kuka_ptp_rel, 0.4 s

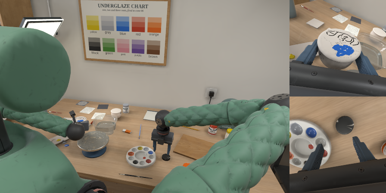R joints 103 32 -121 109 -89 63 -112, 721 -74 819, 4 1 -100, 12 -99 0, 66. L joints 86 69 -113 136 4 -102 -66, 644 428 891, 72 60 -34, 64 -77 0, 77. Torso joints 607. Base. Camera -60 -326 1501, 83 38 -40, 43 -90 2

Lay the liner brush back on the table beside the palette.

R: PTP_REL {A1 -0.34, A2 0.65, A3 0.45, A4 -3.71, A5 3.47, A6 1.53, A7 -16.20}
L: PTP_REL {A1 0.12, A2 0.11, A3 0.07, A4 0.13, A5 0.09, A6 -0.02, A7 -0.11}
L: GRIP(67.4)
SET_torso({t1 -1.5})
